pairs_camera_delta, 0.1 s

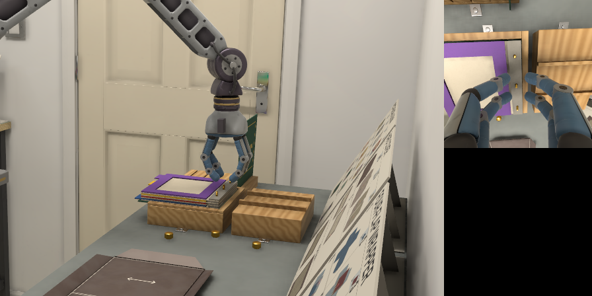R 10 60 1555, 0 98 18, 96 5 -27, 22, tips 18 -19 146, 18 19 146, -18 19 146, -18 -19 146. Camera 1304, 4 -98 -21

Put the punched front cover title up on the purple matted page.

position x=+3 y=-27 z=-1 rotation rx=-4.7 ry=+2.8 rz=-7.5 grip=+1 thumb thumb_x=+0 thumb_y=+0 thumb_z=+0 index index_x=+0 index_y=+0 index_z=+0 middle middle_x=+0 middle_y=+1 middle_z=+0 ring ring_x=+0 ring_y=+0 ring_z=+0
